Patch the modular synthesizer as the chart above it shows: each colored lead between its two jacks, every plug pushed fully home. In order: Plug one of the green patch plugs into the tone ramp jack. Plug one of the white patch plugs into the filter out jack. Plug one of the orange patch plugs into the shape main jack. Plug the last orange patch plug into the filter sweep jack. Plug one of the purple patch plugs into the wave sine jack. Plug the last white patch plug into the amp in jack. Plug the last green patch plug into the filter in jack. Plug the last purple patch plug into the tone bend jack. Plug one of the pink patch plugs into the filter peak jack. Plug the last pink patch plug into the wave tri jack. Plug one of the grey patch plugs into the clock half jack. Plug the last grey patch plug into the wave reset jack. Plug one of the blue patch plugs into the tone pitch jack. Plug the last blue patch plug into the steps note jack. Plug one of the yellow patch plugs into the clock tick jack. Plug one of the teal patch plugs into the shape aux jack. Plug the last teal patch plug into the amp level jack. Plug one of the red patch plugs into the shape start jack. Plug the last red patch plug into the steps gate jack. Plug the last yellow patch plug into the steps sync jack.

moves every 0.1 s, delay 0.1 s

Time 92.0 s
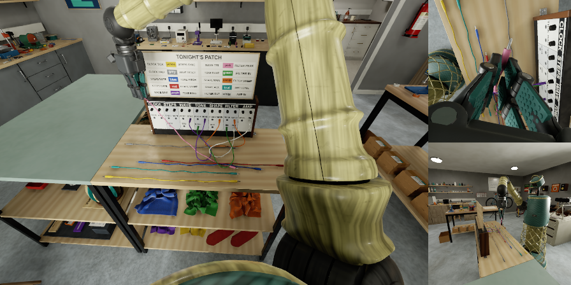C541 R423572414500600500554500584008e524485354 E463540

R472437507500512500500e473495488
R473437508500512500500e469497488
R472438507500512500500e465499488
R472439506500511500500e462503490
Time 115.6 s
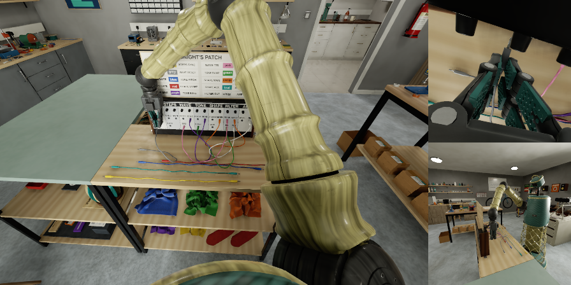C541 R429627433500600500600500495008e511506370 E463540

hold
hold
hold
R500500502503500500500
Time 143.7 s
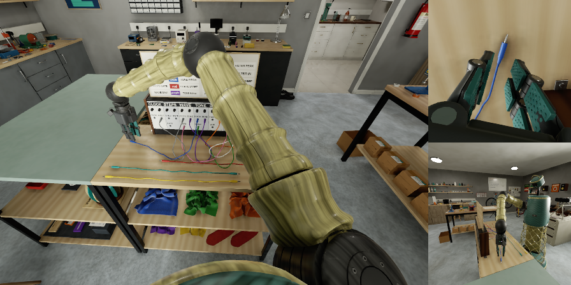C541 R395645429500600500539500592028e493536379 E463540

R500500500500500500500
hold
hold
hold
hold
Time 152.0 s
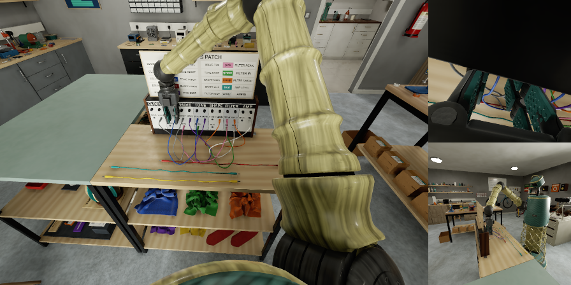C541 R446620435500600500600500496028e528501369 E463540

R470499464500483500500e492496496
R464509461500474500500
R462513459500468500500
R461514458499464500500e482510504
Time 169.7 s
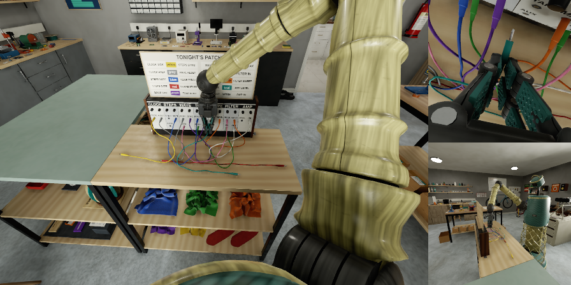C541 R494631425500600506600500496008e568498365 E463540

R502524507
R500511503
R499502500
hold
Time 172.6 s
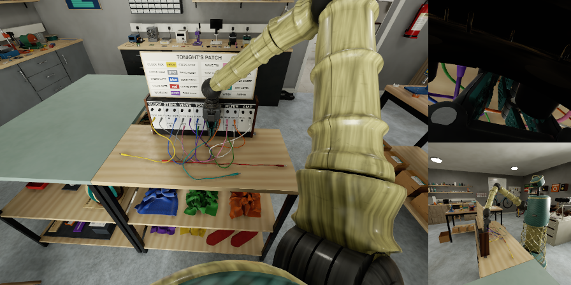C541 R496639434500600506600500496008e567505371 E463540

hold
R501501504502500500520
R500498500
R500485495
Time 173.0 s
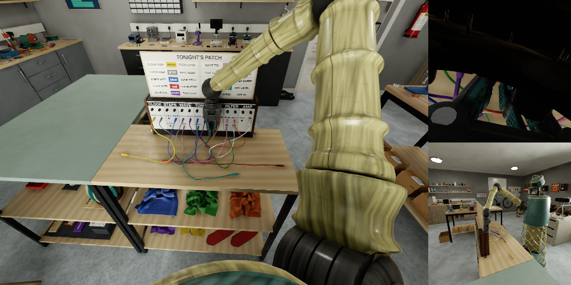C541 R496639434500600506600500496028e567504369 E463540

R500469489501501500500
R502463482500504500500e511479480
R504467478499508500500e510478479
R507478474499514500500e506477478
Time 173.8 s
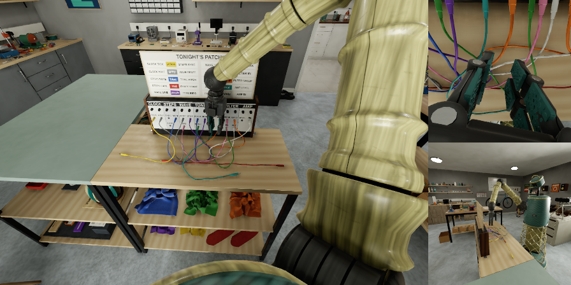C541 R503622413501600505590501457028e570484351 E463540

R518509450498534500500e485473473
R519509448498535501500e482474473
R518510448498535501500e480476474
R517513453498532501500e477481480
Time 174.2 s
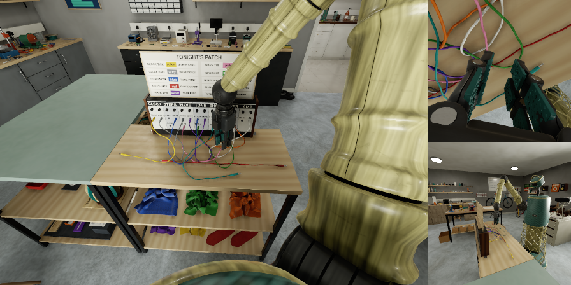C541 R511627391502600502557501418028e563473339 E463540

R514518460498528502500e475488487
R511524470498522501500e474495498
R509528477499516501500e473503509
R505530486499510500500e474509517
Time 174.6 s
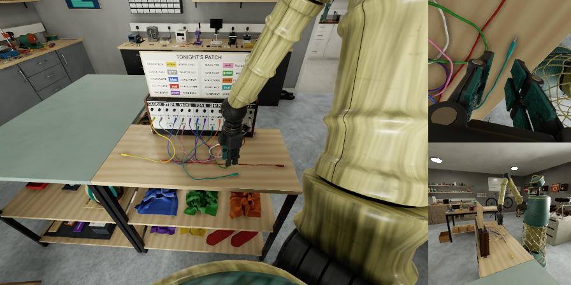C541 R516636377500600500526500404028e551470337 E463540

R502528493500505500500e476512521
R500519498e485510515
Re495504506
R500500499
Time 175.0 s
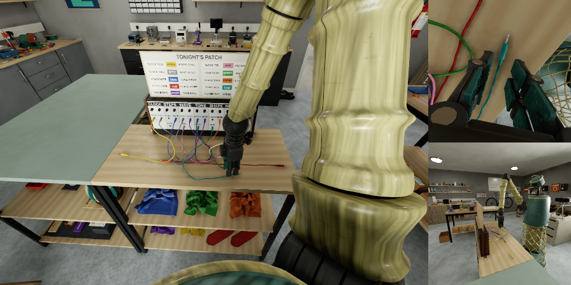C541 R517645375500600500522500402028e544474343 E463540

R500499499
hold
hold
hold
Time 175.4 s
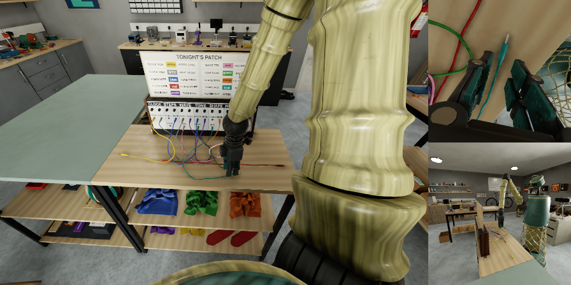C541 R517645375500600500522500402028e544474343 E463540

hold
R501508501500499500491
R502516501
R501518501
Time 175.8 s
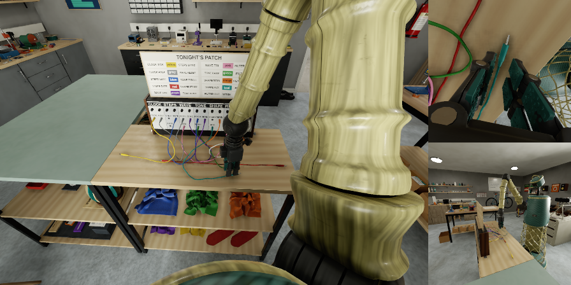C541 R518648375500600500523500403019e542476346 E463540

R500515501
R500510499
R500506499
hold
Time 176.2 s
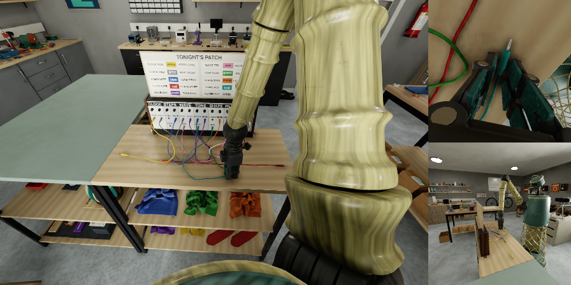C541 R518652376500600500523500403019e538479350 E463540

hold
R500503500500500500481
hold
hold
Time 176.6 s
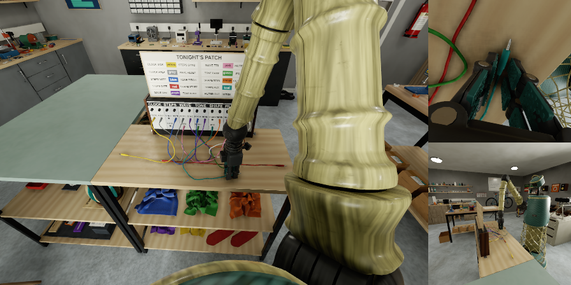C541 R518653376500600500523500403009e538479350 E463540

hold
R499493501500499500500
R498477502500497500500
R499463505500492501500
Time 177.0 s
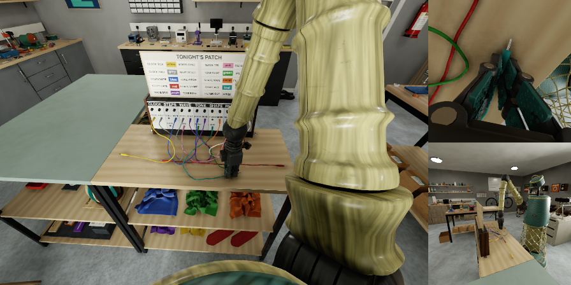C541 R517649376500600500525500403008e542476346 E463540

R502459511500485500500e551485476
R505463520500479500500e557495483
R508470530500474500500e561505491
R512474538500469500500e564515499
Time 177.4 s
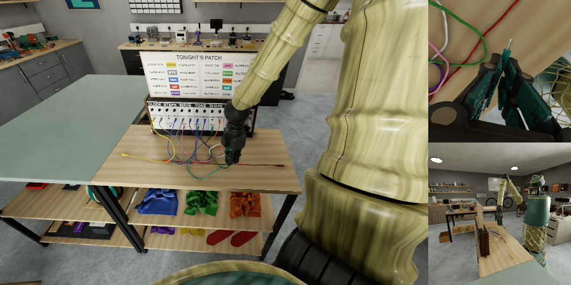C541 R519633384499600500552500415008e566473339 E463540

R516476544500465499500e564524505
R518477547500464499500e560529507
R518478549501463499500e553532508
R518481548501464500500
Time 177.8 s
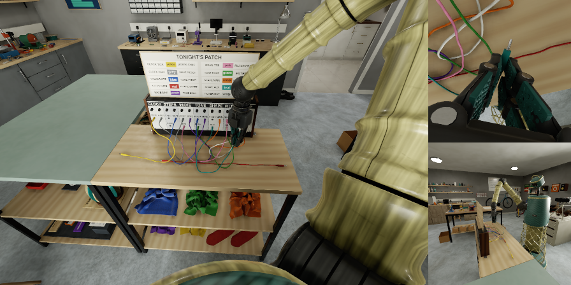C541 R526622404500600500588500453008e592486341 E463540

R517485547501467500500
R514493542501473499500e522529516
R511503536501481499500
R507513529501489500500
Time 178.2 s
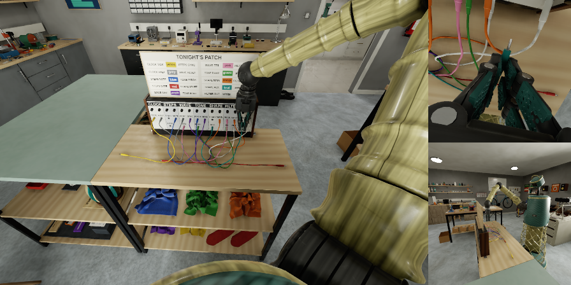C541 R532619422500600500600500491008e603499348 E463540

R504521521
R501519513
R499510505
R499502500
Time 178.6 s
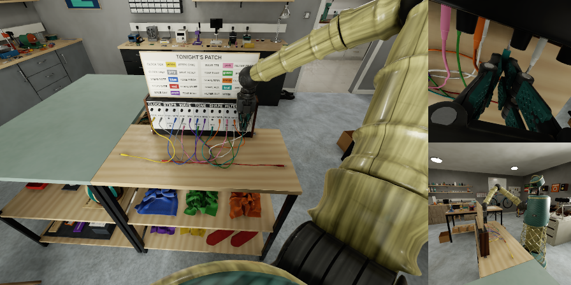C541 R534627429500600500600500495008e602503353 E463540

hold
hold
hold
hold
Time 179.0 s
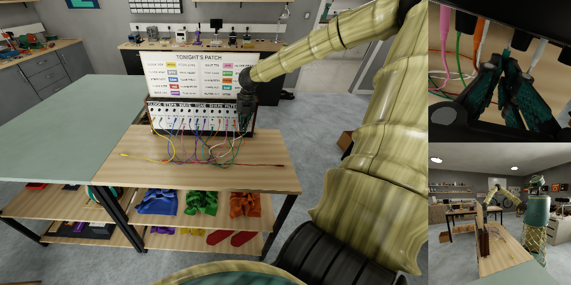C541 R534627429500600500600500495008e602503353 E463540

hold
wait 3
R499498503e501504502
R499498506
R500499507
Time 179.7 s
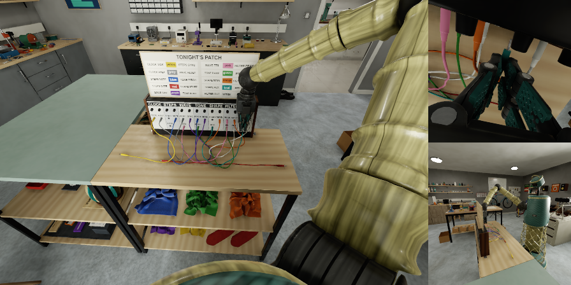C541 R533626430500600500600500495008e602504354 E463540

R500500506
R500499506
R500499506
hold
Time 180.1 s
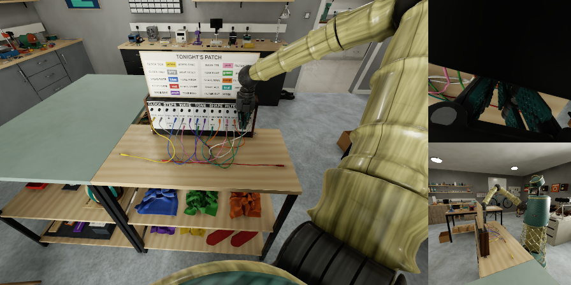C541 R534626432500600500600500495008e601505355 E463540

hold
hold
R500499504
R500500508
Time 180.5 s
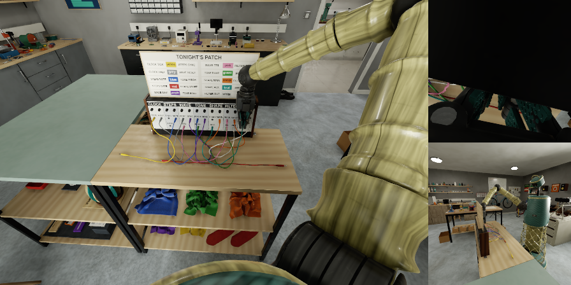C541 R534626433500600500600500495008e601505356 E463540

R500500508
R500500508
hold
hold
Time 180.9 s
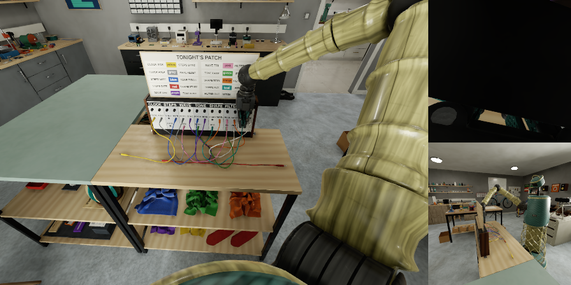C541 R534626435500600499600500495008e600506357 E463540

hold
R500500506
R500500507
hold
hold
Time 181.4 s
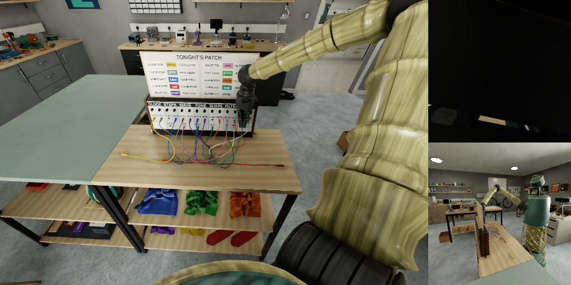C541 R534626436500600499600500495008e600506357 E463540

R500500503501500500520
R500498499
R501487492e507492489
R503474484501501500500e512487481
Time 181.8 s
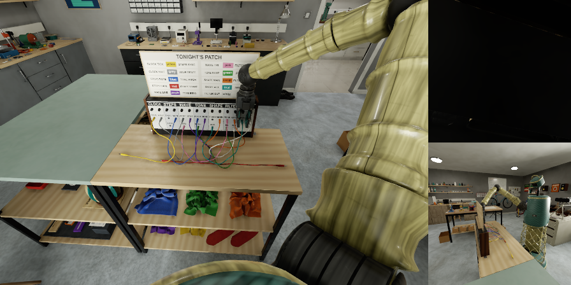C541 R534624434500600499600500495028e601505354 E463540

R510472475501505500500e514483474
R515479471500509499500e508475470
R517490473500513499500e485462472
R517497477499517500500e466454475
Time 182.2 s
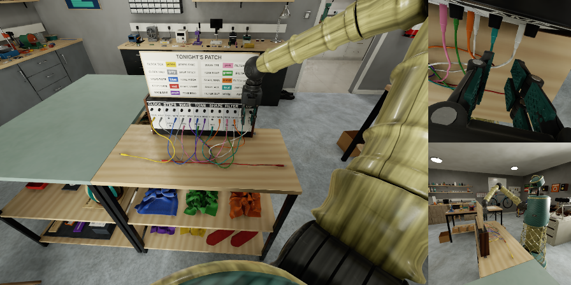C541 R540616424500600501599500483028e602494343 E463540

R517499479499519500500e461457478
R519499477500522500500e462462479
R525502470500529500500e457463477
R530504465499535499500e447463477
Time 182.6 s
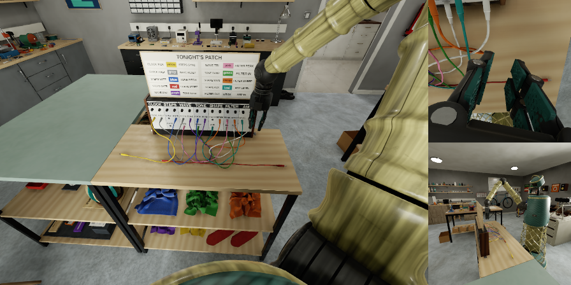C541 R549616413499600500587501450028e585476333 E463540

R531505463499537499500e441468480
R529506464499536500500e442475485
R528509467499535500500e447484493
R526515472499533499500e462493502
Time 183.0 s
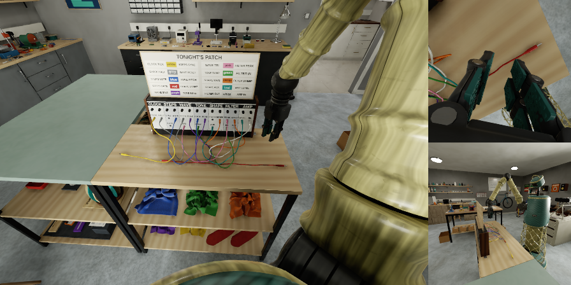C541 R562619399499600500548500412028e562465327 E463540

R521523477500532499500e478502511
R515530481500530500500e488509519
R510537487499527500500e492516528
R505540493499521500500
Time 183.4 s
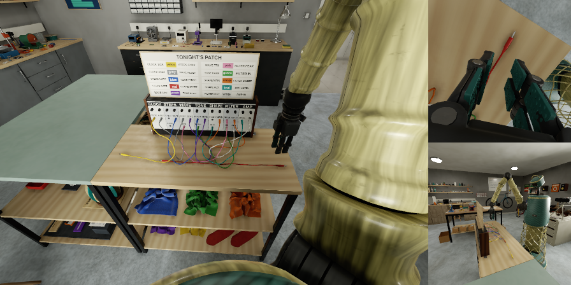C541 R569632391500600500505500400028e556469334 E463540

R502538498500513500500
R500530499
R500516499500501500500
R499504499
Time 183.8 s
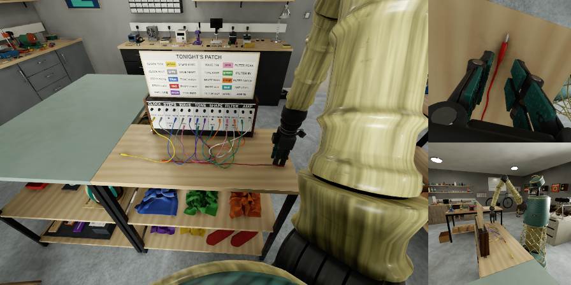C541 R570645390500600500493499400028e557476344 E463540

hold
hold
hold
hold
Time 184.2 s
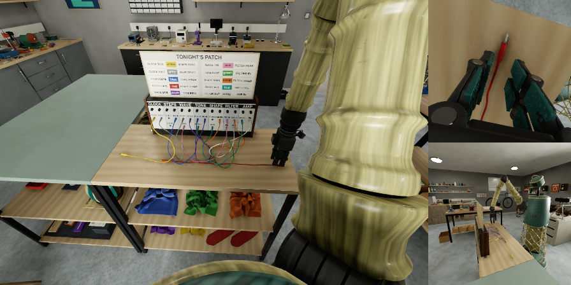C541 R570644390500600500493500400028e557476344 E463540

hold
R501507501500500500494
R502516502
R502519502
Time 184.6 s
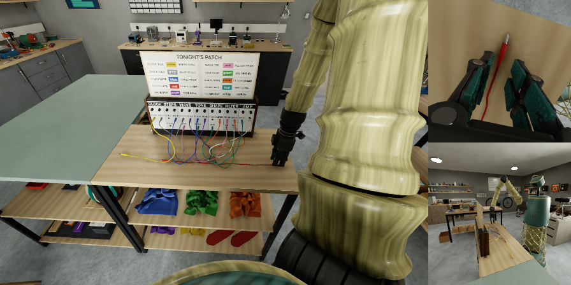C541 R571648390500600500494500400022e558478348 E463540

R501516501
R499509499
R499505498
hold
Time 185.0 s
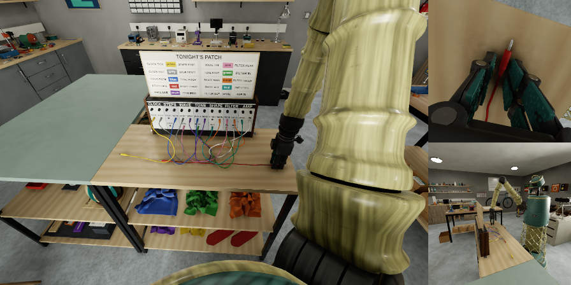C541 R571652391500600500494500400022e559482351 E463540

R499504499500500500500
hold
hold
R499504499500500500490
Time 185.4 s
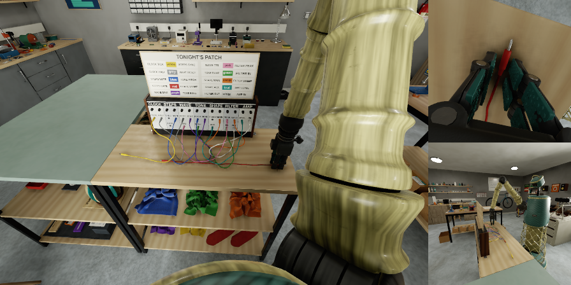C541 R571652391500600500494500400022e559482351 E463540

R499504499500500500490
R499504499500500500490
R500503500500501500488
hold
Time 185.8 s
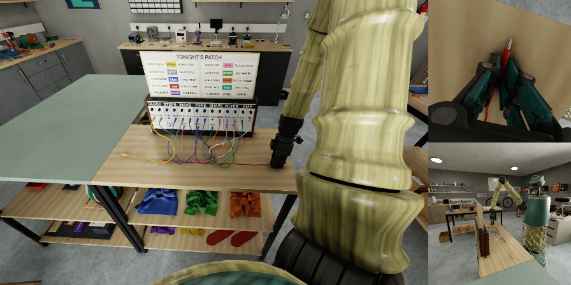C541 R571652391500600500493500400009e558482351 E463540

hold
R500499500
R500482500500499500500
R499461500
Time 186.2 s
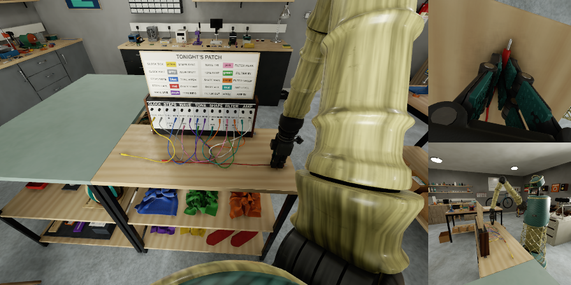C541 R571650390500600500493500400008e557480348 E463540

R498441500500497500500e490464456
R498432501500495500500
R497429505500493500500
R498431510499492500500e479472452
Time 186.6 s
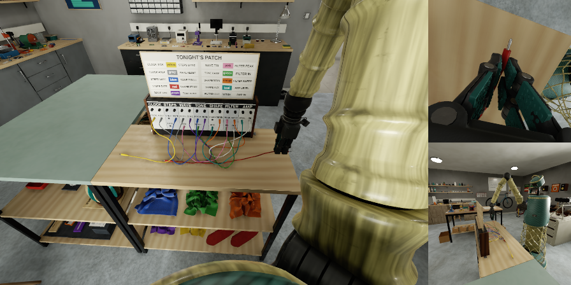C541 R570623392500600501500501400008e554465328 E463540

R497432512499489500500e463478460
R495431513499487500500e449484467
R493430513500486499500e442490473
R494430513500485499500e441496479
